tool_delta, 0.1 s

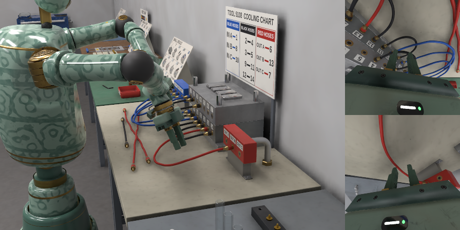R 5 563 1358, 37 90 -25, 55 1 84, 26. L -38 512 1662, 32 90 29, -82 11 57, 26. Base. Camera 656, -1 32 95, 100 4 0

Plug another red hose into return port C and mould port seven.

R524489493508501516500 L504527500491499487500 B500500500
